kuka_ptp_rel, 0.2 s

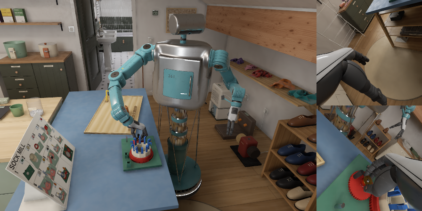R joints 66 26 -85 61 110 -73 -97, 455 -136 54, 0 -1 -100, -52 85 0, 18, tips 6 30 123, 24 61 124, 5 64 125. L joints -45 14 34 144 38 -73 -4, 191 364 90, -14 -3 -99, -99 -5 14, 96, tips 15 12 123, 21 -106 124, 4 -106 125. Torso joints 392. Base. Camera 1375 311 794, -84 -30 -45, -34 94 1

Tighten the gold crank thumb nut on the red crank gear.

R: PTP_REL {A1 -0.31, A2 2.39, A3 -0.26, A4 3.63, A5 -0.02, A6 3.94, A7 5.41}
R: GRIP(3.1)
R: SET_middle({middle_x 0.5, middle_y -1.0, middle_z -0.7})
L: PTP_REL {A1 -0.06, A2 -0.04, A3 0.03, A4 0.14, A5 -0.02, A6 -0.04, A7 0.04}
